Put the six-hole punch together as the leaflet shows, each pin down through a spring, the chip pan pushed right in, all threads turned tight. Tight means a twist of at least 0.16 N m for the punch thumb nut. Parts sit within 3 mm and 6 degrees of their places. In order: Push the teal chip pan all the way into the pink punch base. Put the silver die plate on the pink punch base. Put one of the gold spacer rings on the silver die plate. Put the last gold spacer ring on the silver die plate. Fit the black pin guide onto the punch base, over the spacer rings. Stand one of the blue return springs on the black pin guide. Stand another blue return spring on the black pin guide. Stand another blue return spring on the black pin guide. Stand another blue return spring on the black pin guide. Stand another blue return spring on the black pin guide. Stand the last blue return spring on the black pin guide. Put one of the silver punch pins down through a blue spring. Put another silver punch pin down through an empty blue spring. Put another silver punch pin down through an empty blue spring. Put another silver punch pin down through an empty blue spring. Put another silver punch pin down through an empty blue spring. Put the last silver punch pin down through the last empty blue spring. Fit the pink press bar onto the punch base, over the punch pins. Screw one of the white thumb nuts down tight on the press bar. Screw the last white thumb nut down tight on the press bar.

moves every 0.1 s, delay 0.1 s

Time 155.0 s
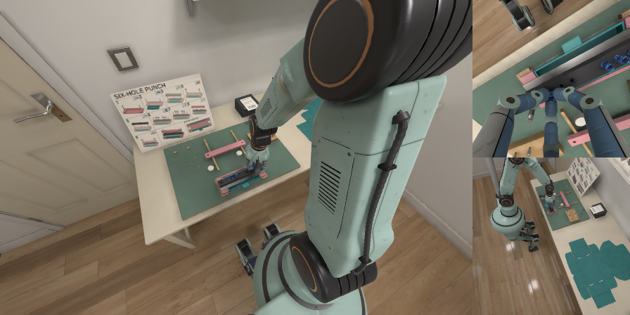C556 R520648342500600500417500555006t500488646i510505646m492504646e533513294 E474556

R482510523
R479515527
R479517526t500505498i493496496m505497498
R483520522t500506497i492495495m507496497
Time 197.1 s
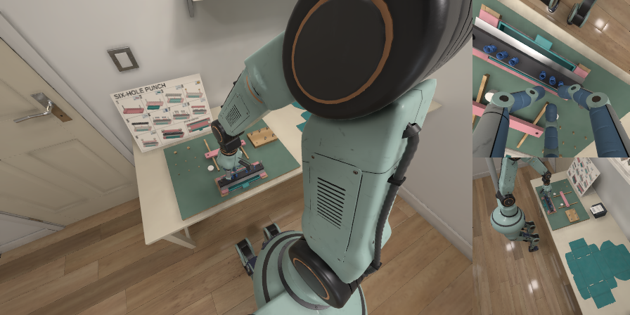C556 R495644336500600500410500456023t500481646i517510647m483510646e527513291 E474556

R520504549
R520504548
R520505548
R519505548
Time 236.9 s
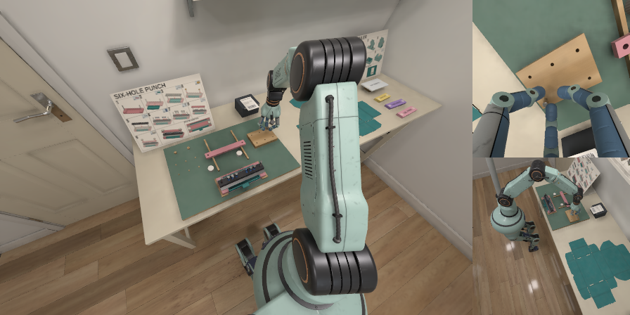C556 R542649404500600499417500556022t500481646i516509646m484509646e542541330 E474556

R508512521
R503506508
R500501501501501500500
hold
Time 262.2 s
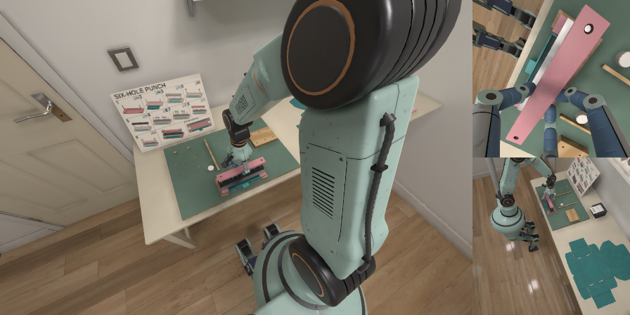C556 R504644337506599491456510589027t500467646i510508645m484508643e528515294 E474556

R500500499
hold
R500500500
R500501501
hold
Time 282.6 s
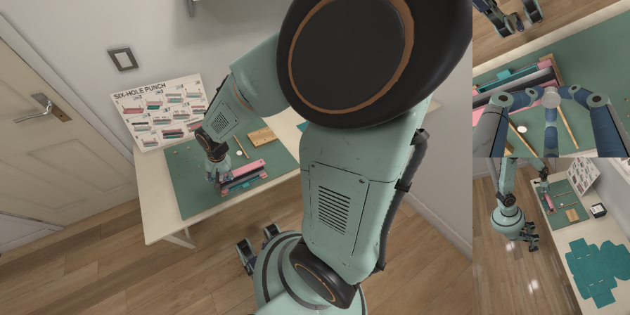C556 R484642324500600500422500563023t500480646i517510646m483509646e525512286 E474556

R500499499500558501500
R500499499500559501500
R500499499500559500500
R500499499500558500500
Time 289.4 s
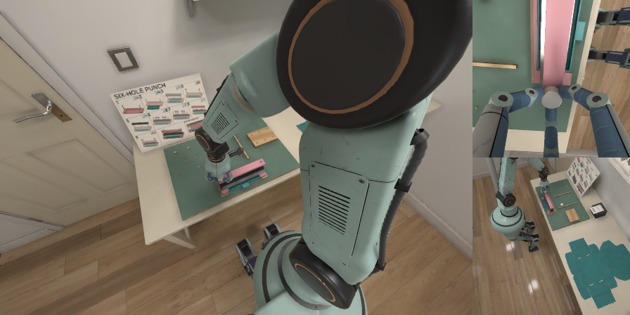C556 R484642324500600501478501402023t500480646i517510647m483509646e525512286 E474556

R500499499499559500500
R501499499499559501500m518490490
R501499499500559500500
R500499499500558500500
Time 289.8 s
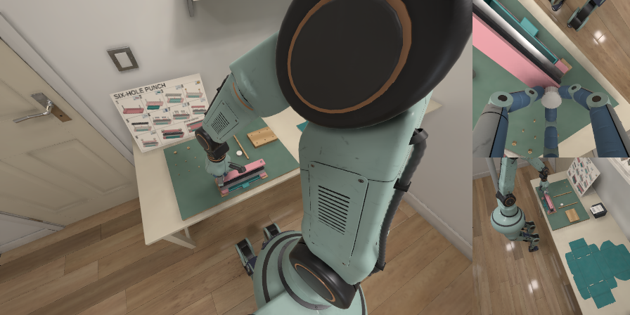C556 R484642324500600500410501456023t500480646i517510647m483509646e524512286 E474556

R500499499500559500500
R500499499500558500500
R500499499500558501500
R500499499500559501500
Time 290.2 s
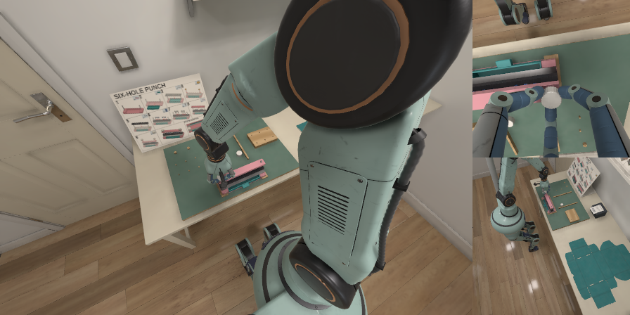C556 R484642324501600500410500543023t500480646i517510646m483509646e524512286 E474556

R500499499500559501500
R500499499500559501500
R500499499500559500500
R499499500499560500500
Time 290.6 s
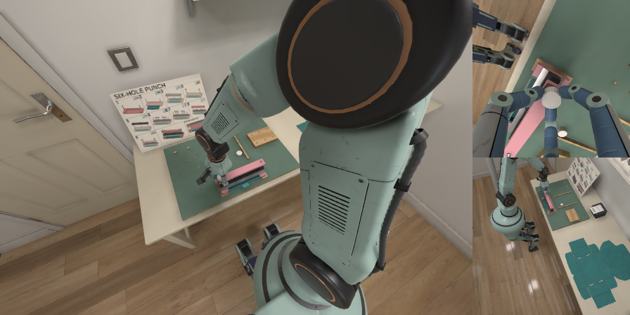C556 R485642324501600500477500597023t500480646i517510647m484509646e524512286 E474556

R499499500500559501500
R500498500500558501500
R499499500500558500500
R499499500500558500500
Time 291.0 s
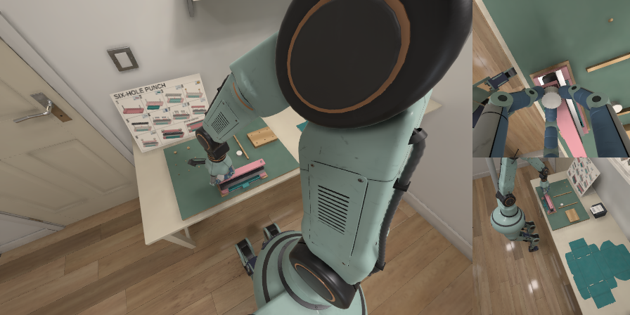C556 R484642324500600500561500579023t500480646i517510647m483509646e524512286 E474556

R500498500501559500500
R500499500500559500500
R500499500500559500500
R500499500500557500500
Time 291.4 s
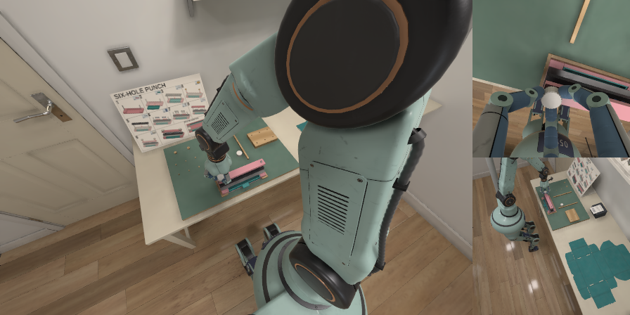C556 R484642324500600500600500501023t500480646i517510647m484509646e524512286 E474556

R500499500500547500500
R500499500500535500500
R500499500501519500500
hold
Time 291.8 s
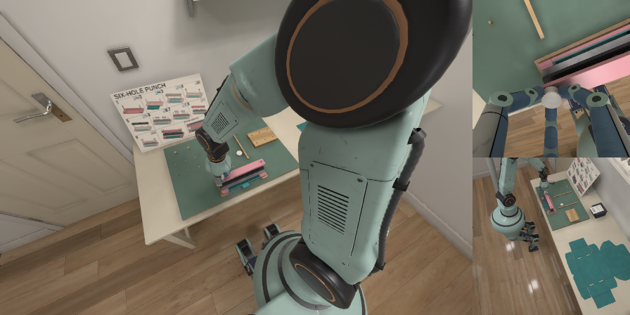C556 R484642324500600500586500449023t500480646i517510647m484509646e524512286 E474556

R500498500500501500500
hold
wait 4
R500497500
Rt500514494i481487489
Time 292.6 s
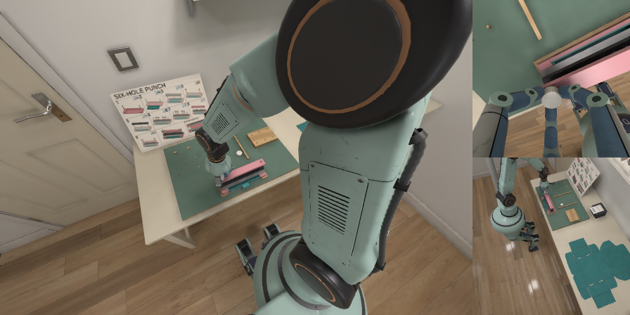C556 R484642324500600500586500449023t500480646i517510647m484509646e524512286 E474556

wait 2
R500497500500499500500t500507497i490493495m509495495
Rt500500499i499500500m501500500
Rt500498500i502501500m498501500
R500498500500499500500t500496500i503502500m497502500
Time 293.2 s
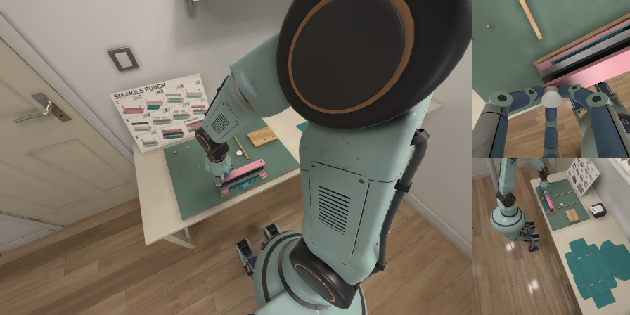C556 R484642324500600500586500449027t500478646i519511648m482510647e525512286 E474556

Ri503501499m497502499
R500500500500497500500
R500500500500486500500i502501500m498501500
R500500500500472500500m498501500
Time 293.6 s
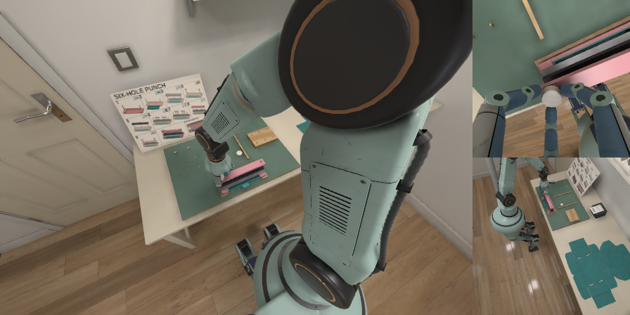C556 R484641324500600500591500458034t500475646i522512647m479512646e525512286 E474556

R500500500500457500500t500499501i501501500
R500500500500447499500t500499500
R500500500500442499500
R500500500500441500500
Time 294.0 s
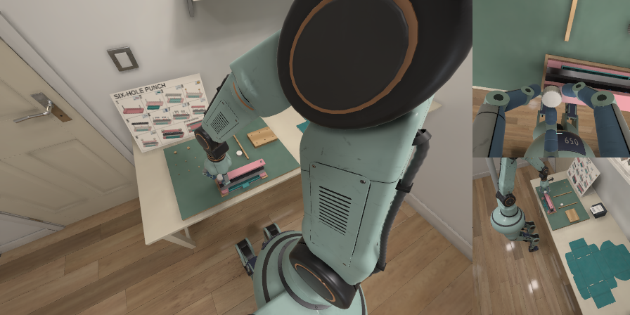C556 R484641324501600500595499532036t500474646i523513647m478512646e525512286 E474556

R501500500500442500500
R501500500500442500500
R500500500500441500500
R500500500500442500500
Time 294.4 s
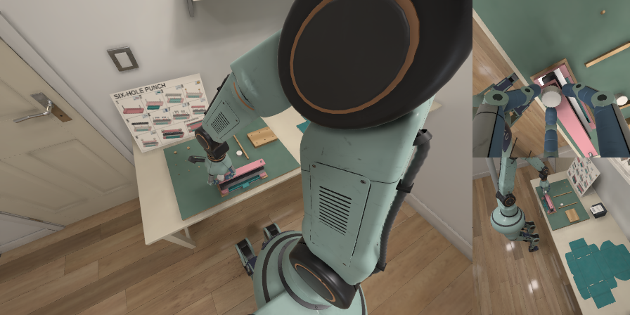C556 R484641324500600500535500594036t500474646i523513647m478513646e525512286 E474556

R500500500500441500500
R500500500500442500500
R500500500500441499500
R500500500500441499500
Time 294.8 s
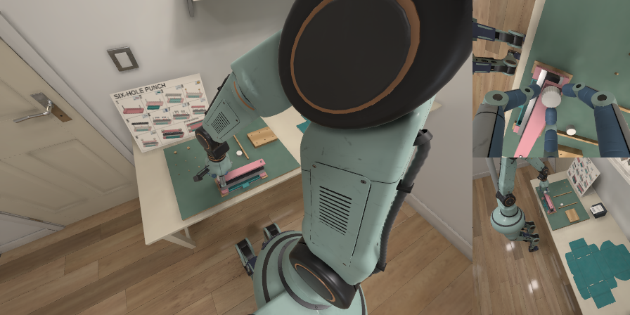C556 R484641324500600500448500585036t500474646i523513647m478513646e525512286 E474556

R500500500500442500500
R500500500500441500500
R500500500500441500500
R499500500500441500500
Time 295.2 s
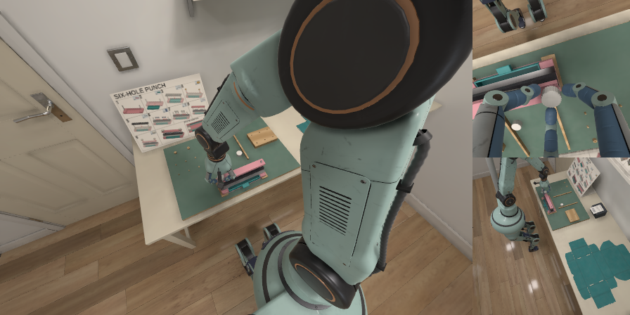C556 R484641324500600500401500513036t500474646i523513647m478513646e525512286 E474556

R500500500500442500500
R500500500501442499500
R500500500501442499500
R500500500500442500500
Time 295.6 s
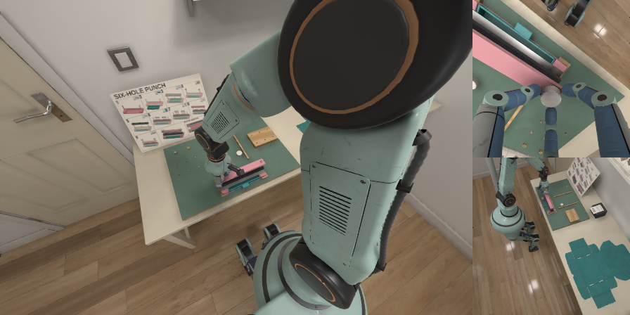C556 R484641324501600501428501430036t500474646i523513647m478513646e525512286 E474556

R500500500500442500500
R500500500500441500500
R500500500500441500500
R500500500500443500500
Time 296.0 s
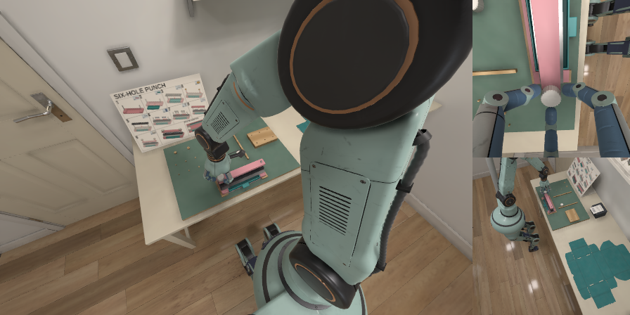C556 R484641324500600500509500400036t500474646i523513647m478513646e525512286 E474556

R500500500500452500500
R500500500500465500500
R500500500501481500500
R500500500501494500500
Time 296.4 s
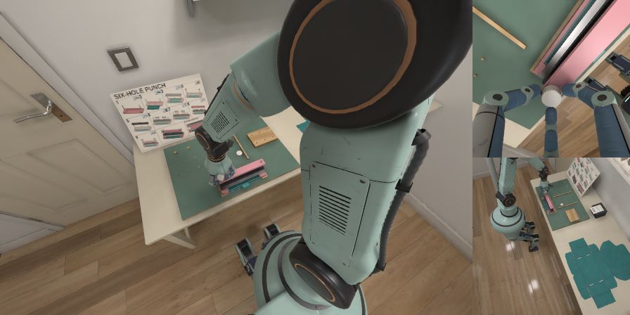C556 R484641324500600500559500419036t500474646i523513647m478513646e525512286 E474556

hold
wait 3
R500502500
hold
hold
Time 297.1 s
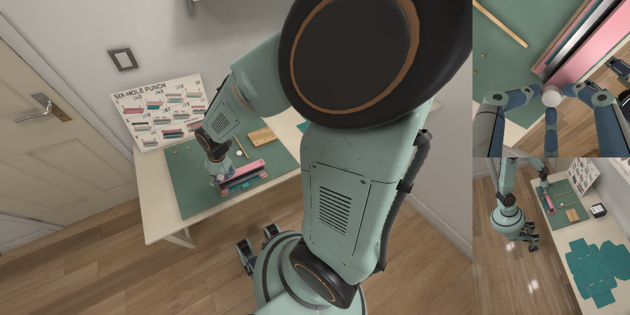C556 R484642324500600501559500420036t500474646i523513647m478513646e525512286 E474556

hold
Rt500504501i495497500m503498501
hold
R500500500500501500500t500505500i495497500m504498500
Rt500506500i499499500m505497500
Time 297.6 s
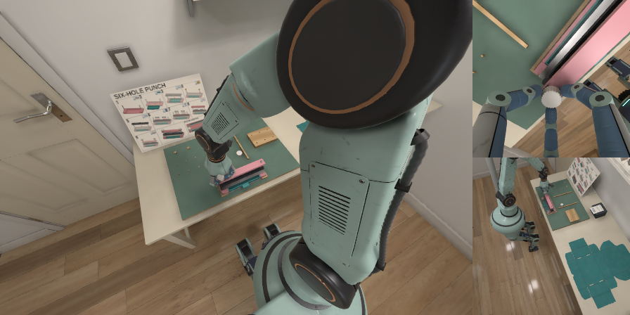C556 R484642324500600501559500419030t500478647i519511647m480511647e525512286 E474556

R500500500500501500500t500501499m505497499
R500500500500503500500t500502499i497498499m501500499
R500500500500514500500t500508496i489494495m508496496
R500500500500528500500t500513495i484491492m513492493
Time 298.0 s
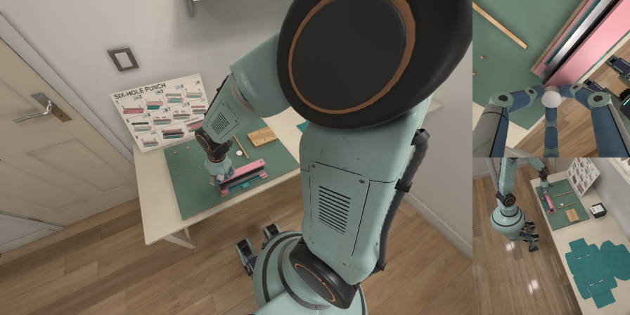C556 R484642324500600501555500416027t500479647i519511647m482510647e525512286 E474556

R500500500499542500500m513491493
R500499500500553500500i485492492m513491493
R500499500500558500500t500514494i483491491m514490492
R500499500500559501500t500515493i481490490m516489491
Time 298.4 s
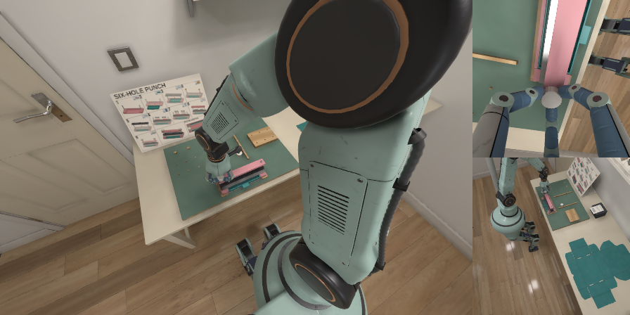C556 R484642324501600500490500400024t500480647i518510646m483510646e524512286 E474556

R500499500500560500500t500516492i480489489m517489490
R500499500500559500500
R500499500500559500500i481489490
R500499500500559500500m517488490
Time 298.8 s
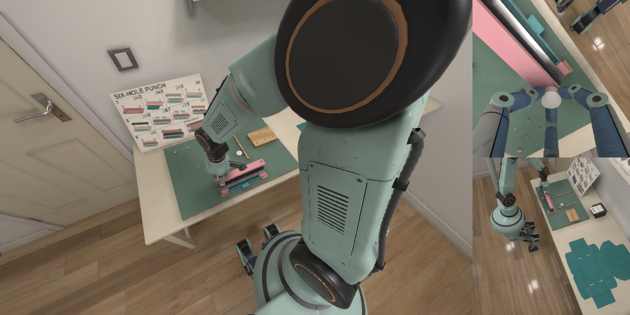C556 R484642324500600500416500446023t500480647i517510646m483510646e524512286 E474556

R500499499500559500500
R500499499500558501500
R500499500500558501500
R500499500500559500500
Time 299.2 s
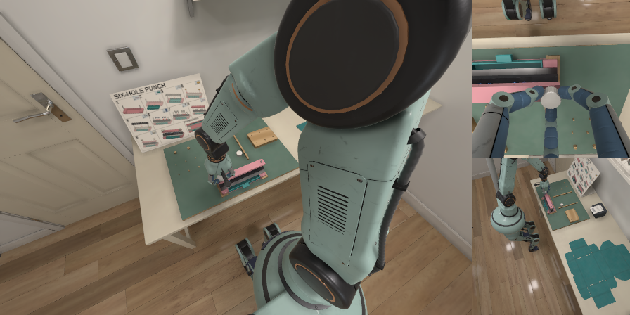C556 R484642324500600500405500532023t500480647i516510646m483509646e524512286 E474556

R500499499500559500500
R500499499500559500500
R500499500499558500500
R500499500499559500500
